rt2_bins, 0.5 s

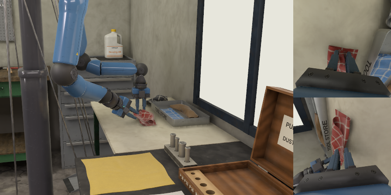R 350 -8 837, 75 35 -56, -51 -23 -83, 17. L 424 143 820, 0 0 -100, 99 -12 0, 26. Base. Camera -31 -1522 1289, 27 93 -23, 96 -28 1

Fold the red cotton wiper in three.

0 137 133 120 127 126 128 209 127 129 128 127 130 128 212 128 128 128
